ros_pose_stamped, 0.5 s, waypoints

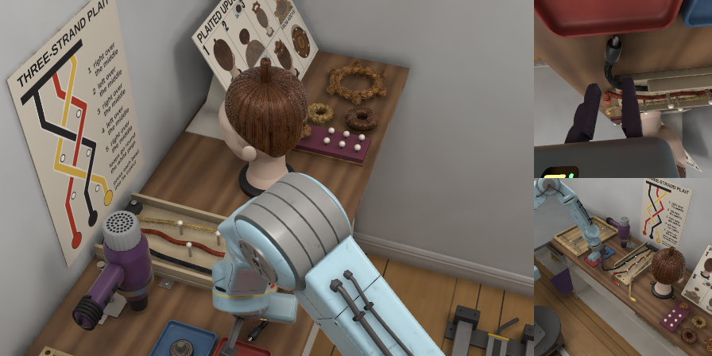R 493 -299 49, 8 -39 -92, 98 18 1, 27. Camera 213 360 1056, 26 -67 -69, -94 -35 -1
pose: {position: {x: 0.4934, y: -0.2989, z: 0.0489}, orientation: {x: 0.629, y: 0.751, z: -0.127, w: 0.157}}
gripper: {position: 0.0266}

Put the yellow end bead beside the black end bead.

pose: {position: {x: 0.4774, y: -0.3569, z: 0.0690}, orientation: {x: 0.353, y: 0.917, z: -0.083, w: 0.166}}
